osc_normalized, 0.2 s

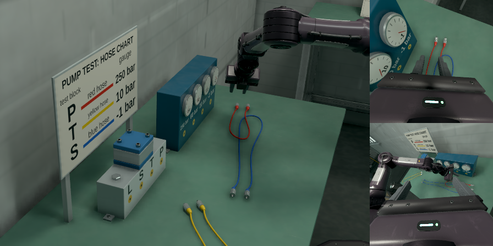R 361 -60 514, 44 75 -50, 66 -65 -38, 110. L 562 43 127, 32 -52 -80, -89 -45 -6, 34. Base. Camera -76 1661 887, 41 -79 -46, -88 -48 4

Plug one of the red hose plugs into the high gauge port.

[0.001, -0.004, 0.000, 0.000, 0.000, 0.000, -1.00, 0.081, -0.172, -0.194, 0.028, 0.061, -0.108, 0.38, 0.000, 0.000, 0.000]
